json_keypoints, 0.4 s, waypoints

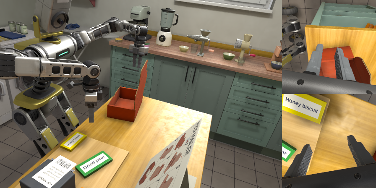R 400 -239 114, 3 -3 -100, -45 89 -4, 68. L 441 272 181, 0 -14 -99, 97 -26 4, 24. Base. Camera 773 -940 648, -20 86 -47, 96 28 10
{"right": {"points": [396.9, -234.9, 234.1, 419.9, -278.2, 116.0, 380.3, -199.3, 112.4]}, "left": {"points": [440.1, 288.9, 299.9, 461.6, 266.5, 182.0, 419.4, 277.6, 180.2]}, "base": [0.0, 0.0, 0.000]}

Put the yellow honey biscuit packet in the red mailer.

{"right": {"points": [387.6, -258.7, 225.0, 385.5, -302.9, 105.0, 393.0, -215.0, 104.9]}, "left": {"points": [440.0, 288.9, 299.4, 461.5, 266.6, 181.4, 419.3, 277.7, 179.7]}, "base": [0.1, 0.0, 0.000]}
